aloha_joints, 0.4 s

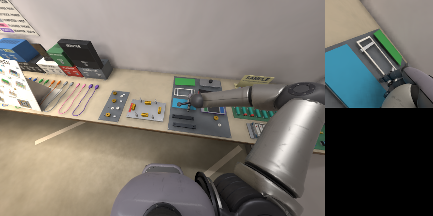R joints 115 39 34 111 43 44 -75, 522 -152 17, 2 0 -100, 99 -12 2, 57, tips 13 -8 104, 13 86 105, 5 36 62, -8 34 55. Torso joints 763. Base. Head 2 58. Camera 120 1 598, 53 2 -85, 4 -100 0
[2.011, 0.686, 0.592, 1.940, 0.750, 0.770, -1.307, 0.71, 0.013, -0.008, 0.104, 0.013, 0.086, 0.105, 0.005, 0.036, 0.062, -0.008, 0.034, 0.055, 0.763, 0.000, 0.000, 0.000, 0.043, 1.010]

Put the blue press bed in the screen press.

[2.000, 0.684, 0.593, 1.935, 0.739, 0.768, -1.298, 0.40, 0.013, 0.010, 0.105, 0.013, 0.067, 0.106, 0.005, 0.037, 0.062, -0.008, 0.034, 0.055, 0.763, 0.000, 0.000, 0.000, 0.043, 1.010]
